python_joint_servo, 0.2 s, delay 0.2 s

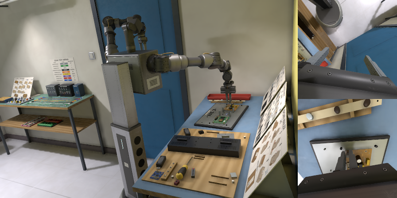R joints 84 29 -114 50 -65 13 -86, 632 -395 54, 0 0 -100, 34 -94 0, 11. L joints 157 31 -130 109 -76 51 128, 431 289 510, 0 0 -100, 44 90 0, 110. Torso joints 812. Base. Camera -1051 -1324 738, 64 71 -30, 70 -70 -15
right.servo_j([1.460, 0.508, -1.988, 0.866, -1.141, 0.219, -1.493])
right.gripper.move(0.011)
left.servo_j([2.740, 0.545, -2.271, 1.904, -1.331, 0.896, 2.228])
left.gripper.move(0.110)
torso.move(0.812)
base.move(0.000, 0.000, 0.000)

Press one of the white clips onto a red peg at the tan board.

right.servo_j([1.452, 0.497, -1.993, 0.845, -1.134, 0.226, -1.500])
right.gripper.move(0.000)
left.servo_j([2.739, 0.545, -2.271, 1.903, -1.331, 0.896, 2.227])
